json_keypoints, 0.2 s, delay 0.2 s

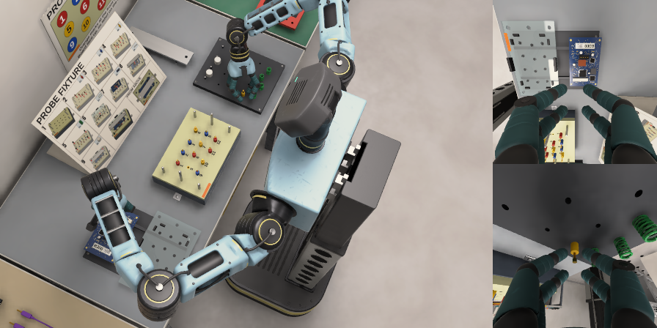R 325 -253 31, -32 39 -86, -77 -64 0, 19, tips 19 -17 131, 19 18 131, -19 17 131, -19 -18 131. L 461 299 179, 0 0 -100, 100 -2 0, 22, tips 19 19 131, 19 -19 131, -19 -19 131, -19 19 131. Base. Camera 11 568 1672, 12 -34 -93, -91 -42 4
{"right": {"points": [363.6, -299.7, 134.8, 339.8, -240.7, 31.2, 310.0, -265.4, 31.2], "thumb": [18.6, -17.3, 131.1], "index": [18.6, 17.6, 131.0], "middle": [-18.6, 17.2, 131.3], "ring": [-18.6, -17.6, 130.9]}, "left": {"points": [461.2, 298.5, 298.9, 482.2, 298.3, 178.9, 440.4, 299.0, 178.9], "thumb": [18.6, 19.3, 131.4], "index": [18.6, -18.8, 131.2], "middle": [-18.6, -18.8, 131.2], "ring": [-18.6, 18.7, 131.2]}, "base": [0.0, 0.0, 0.000]}

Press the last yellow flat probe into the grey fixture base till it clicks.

{"right": {"points": [362.9, -300.0, 132.3, 337.6, -243.1, 28.4, 312.1, -264.2, 28.3], "thumb": [18.5, -12.3, 131.1], "index": [18.6, 12.6, 131.0], "middle": [-18.6, 12.2, 131.3], "ring": [-18.6, -13.6, 130.9]}, "left": {"points": [460.9, 298.6, 298.9, 481.9, 298.4, 179.0, 440.0, 299.0, 178.9], "thumb": [18.6, 19.3, 131.6], "index": [18.6, -19.1, 131.3], "middle": [-18.6, -19.1, 131.3], "ring": [-18.6, 19.1, 131.3]}, "base": [0.0, 0.2, 0.000]}
